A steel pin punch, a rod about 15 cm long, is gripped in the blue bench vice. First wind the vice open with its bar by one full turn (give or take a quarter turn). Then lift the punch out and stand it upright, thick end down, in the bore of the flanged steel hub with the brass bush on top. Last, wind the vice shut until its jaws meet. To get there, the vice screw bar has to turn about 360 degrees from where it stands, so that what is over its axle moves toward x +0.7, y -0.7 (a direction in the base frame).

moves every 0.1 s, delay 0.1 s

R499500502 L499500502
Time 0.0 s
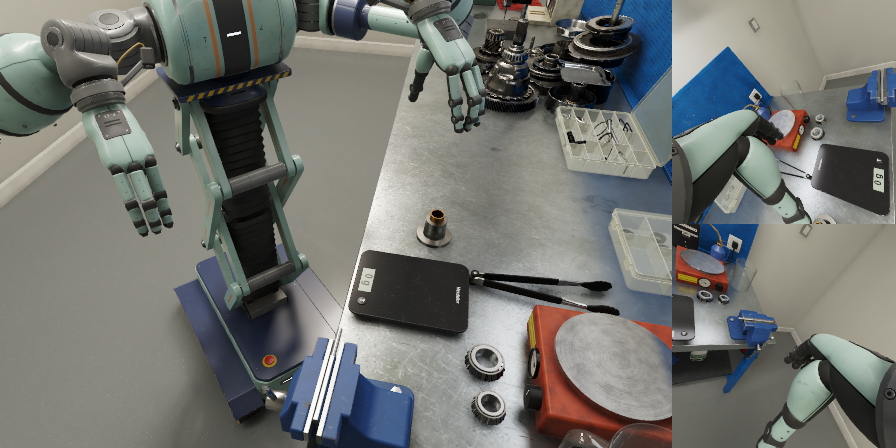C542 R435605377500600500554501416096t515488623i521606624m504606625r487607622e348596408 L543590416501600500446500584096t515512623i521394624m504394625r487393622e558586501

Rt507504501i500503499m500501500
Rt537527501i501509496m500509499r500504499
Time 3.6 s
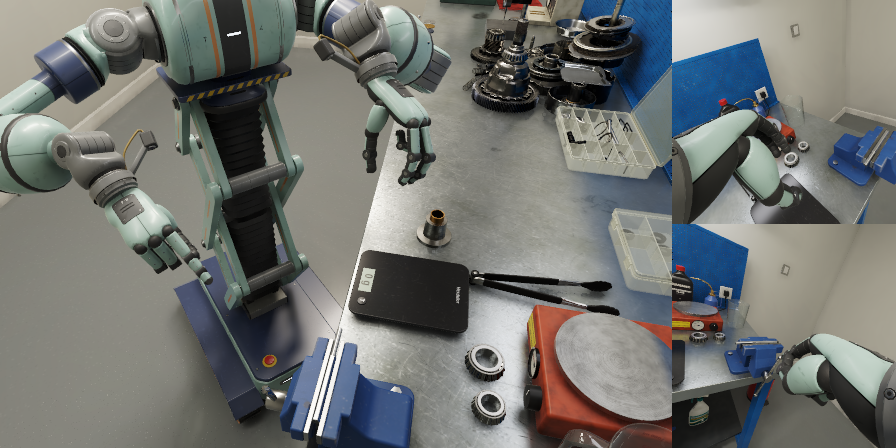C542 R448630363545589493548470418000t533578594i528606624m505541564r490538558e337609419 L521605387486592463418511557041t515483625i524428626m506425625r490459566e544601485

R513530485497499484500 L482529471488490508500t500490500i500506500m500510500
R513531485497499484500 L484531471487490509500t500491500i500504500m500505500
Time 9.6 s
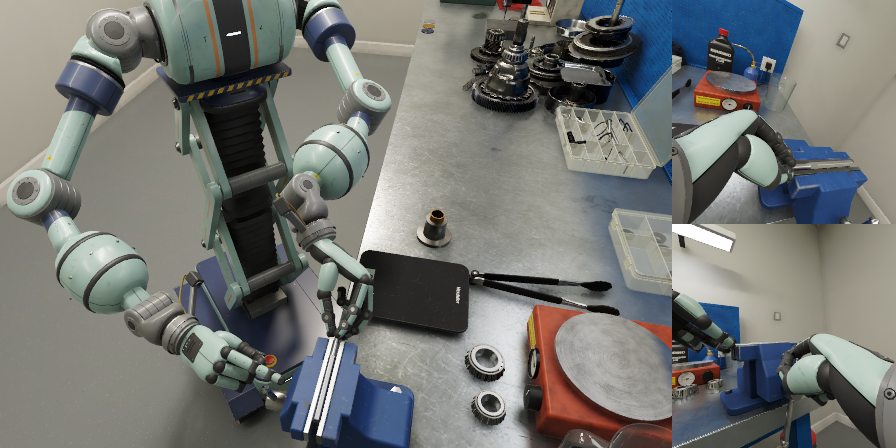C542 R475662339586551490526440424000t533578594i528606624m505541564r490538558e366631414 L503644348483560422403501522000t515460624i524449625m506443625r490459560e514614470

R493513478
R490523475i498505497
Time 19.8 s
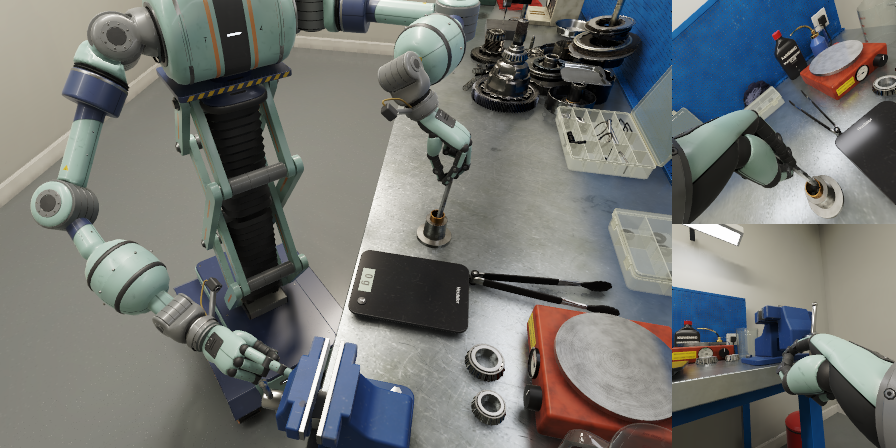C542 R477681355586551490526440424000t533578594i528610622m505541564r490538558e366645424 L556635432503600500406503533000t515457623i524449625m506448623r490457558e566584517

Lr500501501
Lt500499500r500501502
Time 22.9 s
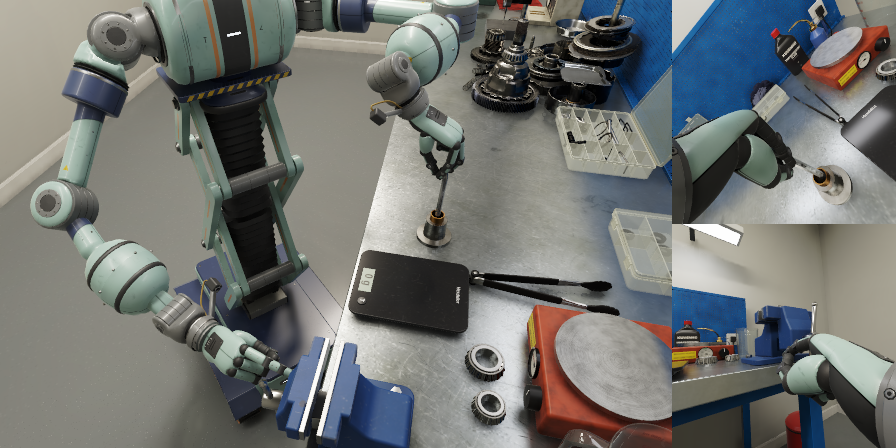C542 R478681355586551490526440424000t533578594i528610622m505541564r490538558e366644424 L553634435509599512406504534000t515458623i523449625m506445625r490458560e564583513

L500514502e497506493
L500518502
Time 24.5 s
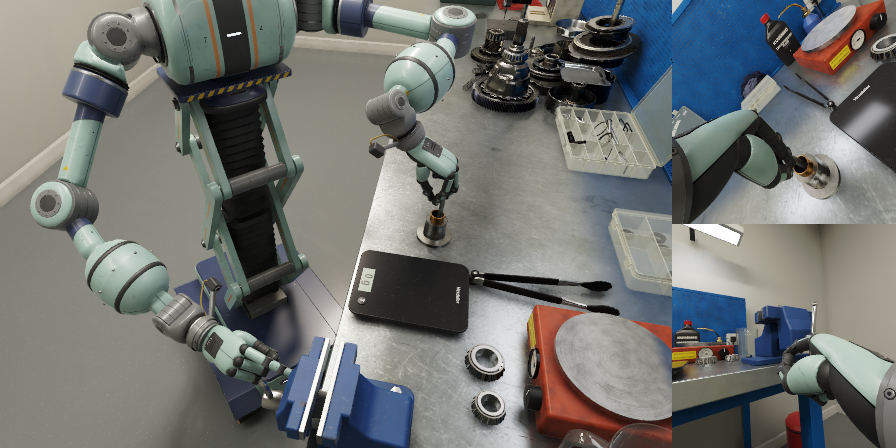C542 R478681355586551490526440424000t533578594i528610622m505541564r490538558e366645424 L553650435509599512406504534000t515458623i523449625m506445625r490458560e564590512

hold
hold
Lm500498500
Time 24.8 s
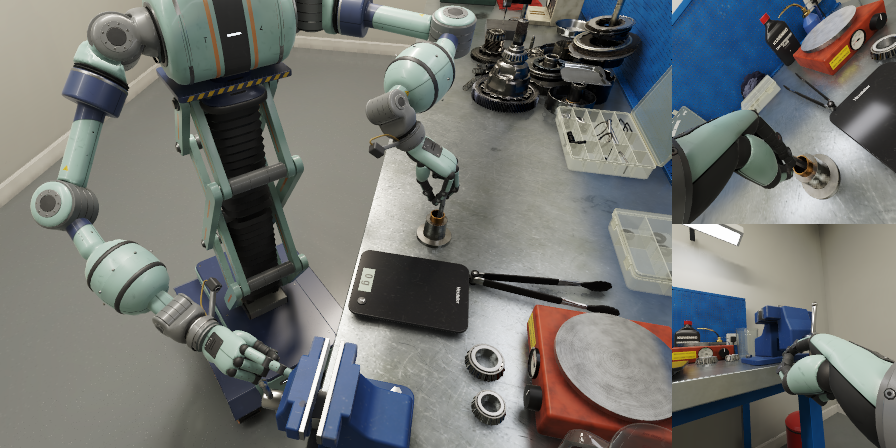C542 R478681355586551490526440424000t533578594i528610622m505541564r490538558e366645424 L553650435509599512406504534000t515458623i523449625m505444624r490458560e564590512

Lm500498500
hold
Lm500498500
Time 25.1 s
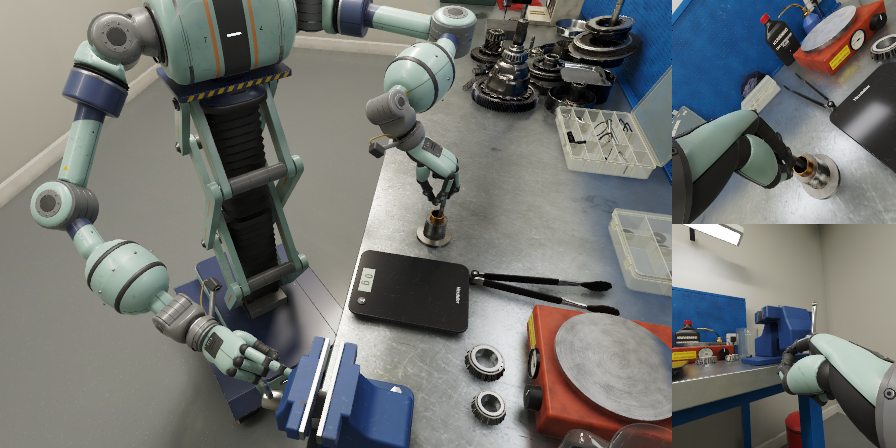C542 R478681355586551490526440424000t533578594i528610622m505541564r490538558e366645424 L553650435509599512406504534000t515458623i523449625m505441624r490458560e564590512

hold
Lm500498500
hold
Lm500498500
hold
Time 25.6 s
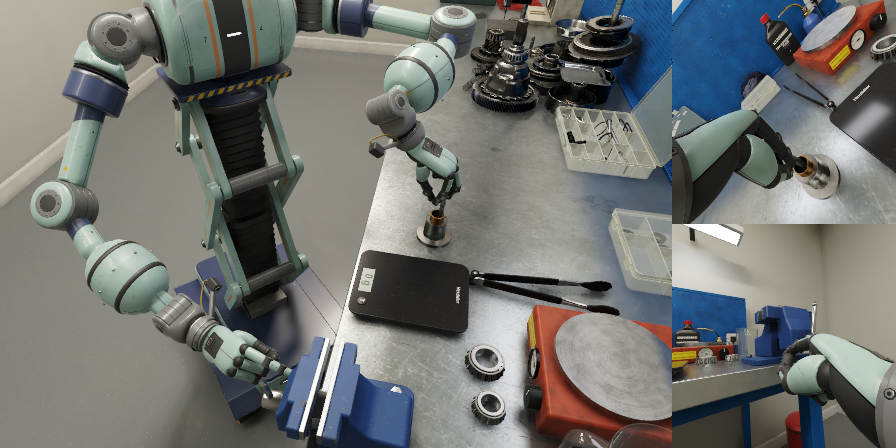C542 R478681355586551490526440424000t533578594i528610622m505541564r490538558e366645424 L553650435509599512406504534000t515458623i523449625m505439624r490458560e564590512

Lm500498500
L499499501501500500500m500497500
L498499501503500499500
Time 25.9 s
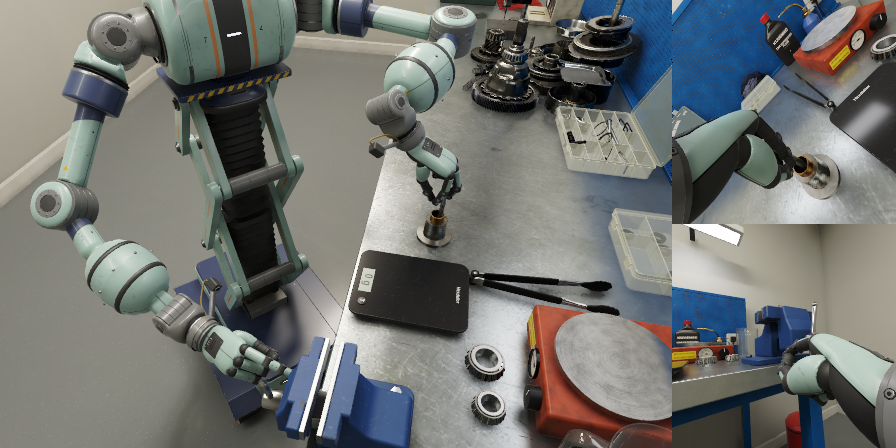C542 R478681355586551490526440424000t533578594i528610622m505541564r490538558e366645424 L553650435509599512406504534000t515458623i523449625m505438624r490458560e564590512

L498499501506500498500m500497500
L498499501508499497500m500496500
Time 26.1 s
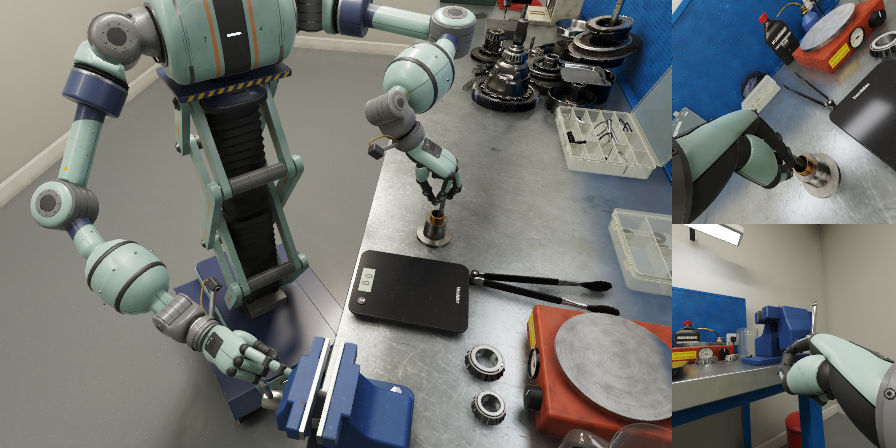C542 R478681355586551490526440424000t533578594i528610622m505541564r490538558e366645424 L553650435510598516406504534000t515458623i523449625m505436624r490458560e563590510

L498499501508499497500
L498500502506500497500m499496500
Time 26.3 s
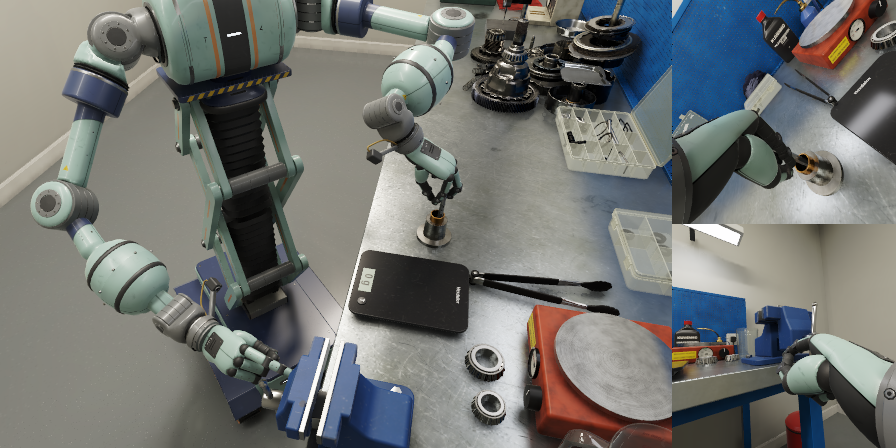C542 R477681355586551490526440424000t533578594i528610622m505541564r490538558e366645424 L553650435512597522406504534002t515458623i523449625m505433624r490458560e561590507

L498500502505500498500m499496501
Lm500495501
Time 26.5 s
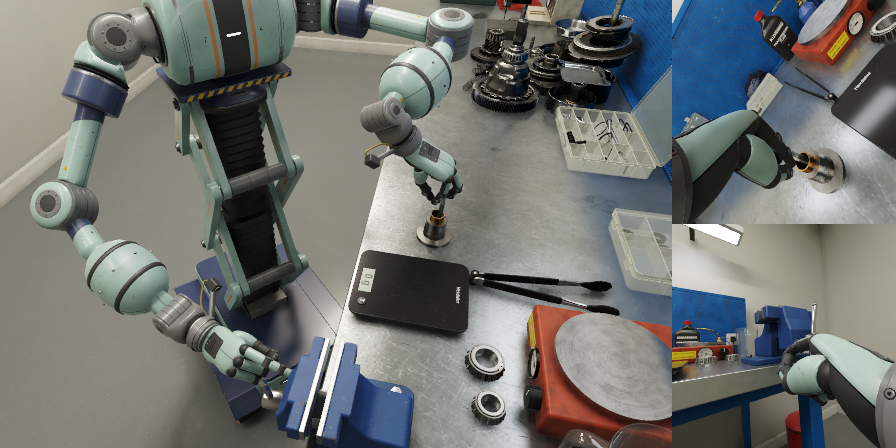C542 R478681355586551490526440424000t533578594i528610622m505541564r490538558e366645424 L553650436514596526406504534003t515458623i523449625m504431625r490458560e561590505

Lm500495501
Lm500496500
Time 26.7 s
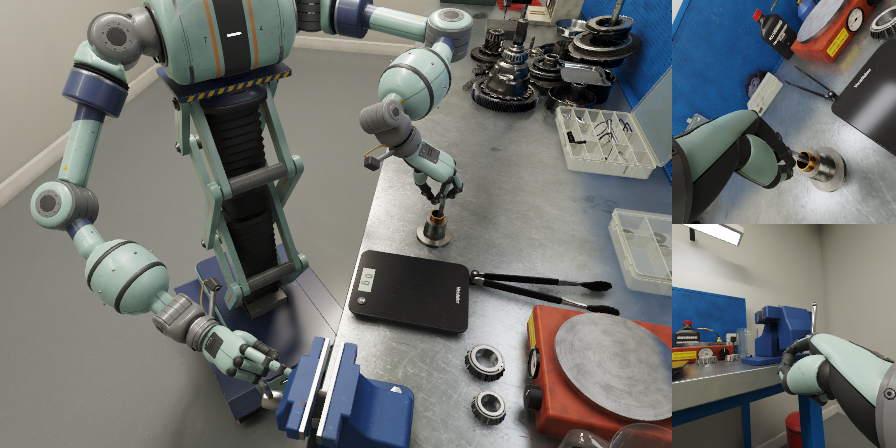C542 R478681355586551490526440424000t533578594i528610622m505541564r490538558e366645424 L553650436514595527406504534004t515458623i523449625m504428625r490458560e560590505

Lm500496500
L499498501m500496500
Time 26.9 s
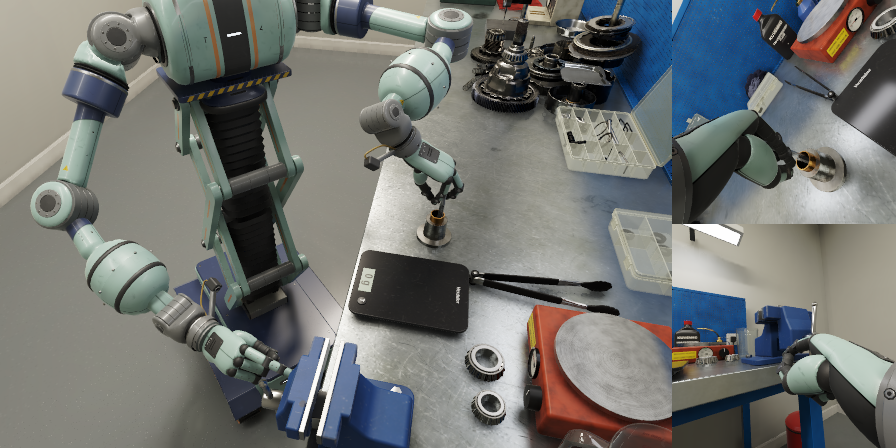C542 R478681355586551490526440424000t533578594i528610622m505541564r490538558e366645424 L553650436514595527406504534005t515458623i523449625m504426625r490458560e560590505

L499495501m500496500
L499492501m500496500e497494494
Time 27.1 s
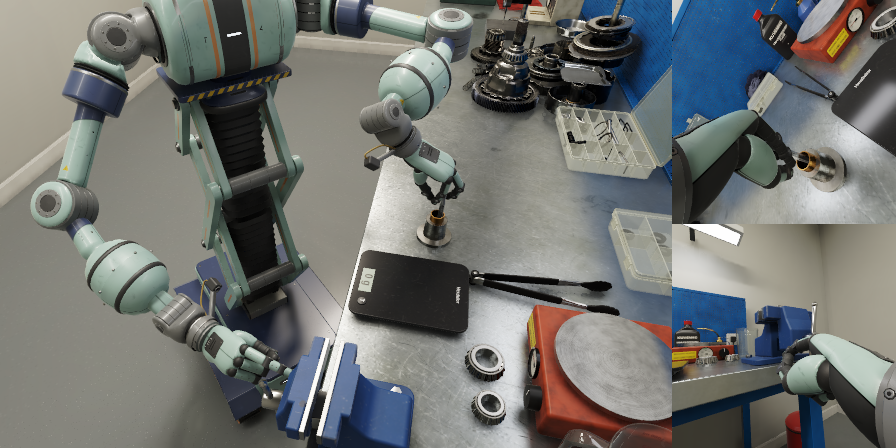C542 R478681355586551490526440424000t533578594i528610622m505541564r490538558e366645424 L553649436514595527406504534007t515458623i523449625m504423625r490458560e560589505

L499487501m500496500e497492494
L499481501e496490493
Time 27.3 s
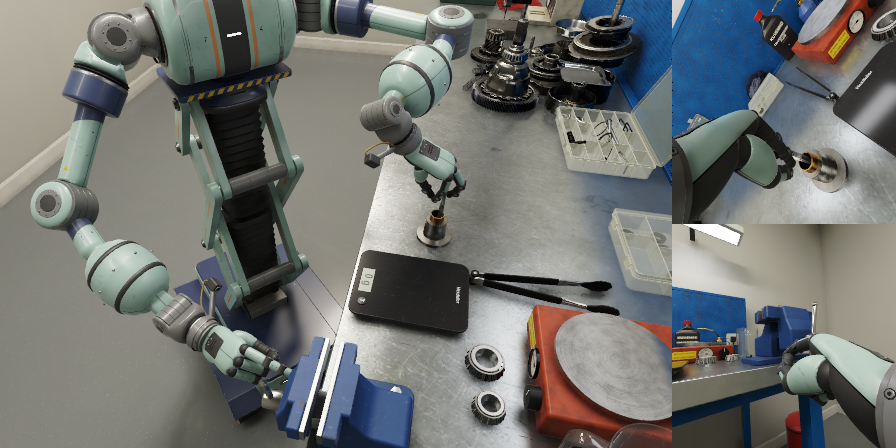C542 R478681355586551490526440424000t533578594i528610622m505541564r490538558e366645424 L553647436514595527406504534008t515458623i523449625m504421625r490458560e561587505

L499474501e496480494
L499469501e494469493
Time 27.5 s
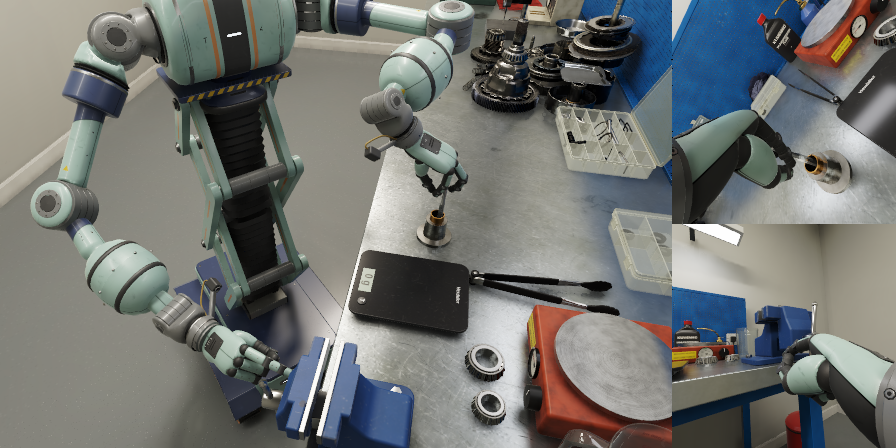C542 R478681355586551490526440424000t533578594i528610622m505541564r490538558e366645424 L553642436514595527406504534009t515458623i523449625m504420625r490458560e560582505

L498467501e493464495
L498470502e492471494
